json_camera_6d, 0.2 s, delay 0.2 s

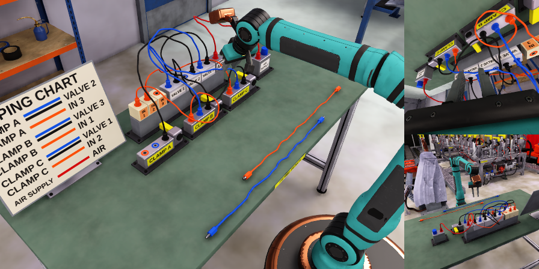R 96 -239 1237, -25 33 91, -88 32 -36, 28. Base. Camera 908, 0 -74 -67
{"arm": {"position": [0.096, -0.239, 1.237], "rotation": [0.413, 0.886, -0.212, -0.877, 0.323, -0.357], "gripper": 0.028}, "base": [0.000, 0.000, 0.000]}

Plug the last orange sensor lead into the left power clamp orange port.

{"arm": {"position": [0.108, -0.173, 1.197], "rotation": [0.211, 0.847, -0.487, -0.975, 0.149, -0.163], "gripper": 0.028}, "base": [0.000, 0.000, 0.000]}
